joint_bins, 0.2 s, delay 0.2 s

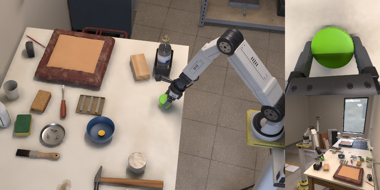R joints 29 46 114 90 17 -114, 536 -174 31, 44 9 -90, 0 -99 -11, 59. Camera 521 1009 1626, 6 -60 -80, -99 -14 2

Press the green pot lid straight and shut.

128 132 127 135 128 120 186
